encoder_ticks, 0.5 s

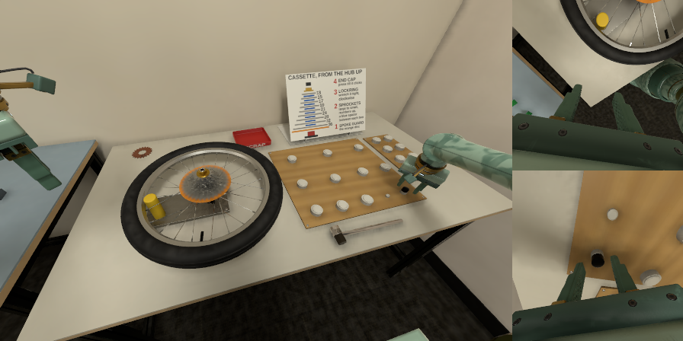R joints 64 73 -71 61 97 -74 -108, 468 -665 37, 14 -21 -97, 87 50 1, 41. L joints 120 53 -95 98 148 -125 39, 487 289 307, 0 1 -100, -77 -64 -1, 50. Torso joints 310. Base. Head -14 43. Camera 157 -21 545, 71 -18 -68, -25 -97 0
2780,2874,1235,2744,3155,1207,822,41,3410,2647,965,3165,3728,630,2496,50,310,0,0,2048,1886,2537

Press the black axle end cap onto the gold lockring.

2769,2866,1234,2733,3150,1225,814,10,3410,2646,965,3164,3728,630,2496,50,310,0,0,2048,1886,2537
